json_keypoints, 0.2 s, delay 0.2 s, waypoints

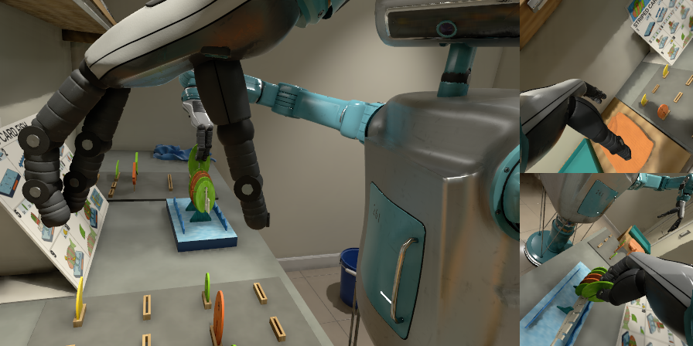R 507 -346 196, 4 -2 -100, -32 95 -3, 0, tips 15 39 124, 24 53 126, 6 55 125. L 450 289 317, 0 0 -100, -100 0 0, 96, tips 15 12 123, 21 -106 124, 4 -106 125. Base. Camera 404 482 399, -6 -96 -28, -99 4 9
{"right": {"points": [502.3, -343.5, 315.4, 510.3, -355.5, 195.8, 503.9, -336.5, 195.2], "thumb": [14.9, 39.2, 124.5], "index": [24.1, 53.1, 125.5], "middle": [6.4, 55.1, 124.9]}, "left": {"points": [450.1, 289.0, 437.3, 392.0, 288.5, 317.3, 508.0, 288.8, 317.2], "thumb": [15.1, 12.0, 123.1], "index": [21.2, -105.7, 124.2], "middle": [4.1, -106.2, 125.3]}, "base": [0.0, 0.0, 0.000]}

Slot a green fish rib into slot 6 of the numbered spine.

{"right": {"points": [503.2, -342.7, 309.4, 510.3, -355.4, 189.9, 503.9, -336.5, 189.1], "thumb": [15.3, 43.8, 123.0], "index": [23.0, 50.6, 125.0], "middle": [6.2, 53.8, 124.6]}, "left": {"points": [450.5, 287.9, 436.3, 392.6, 288.0, 316.2, 508.6, 288.1, 316.3]}, "base": [-0.4, -0.5, 0.000]}
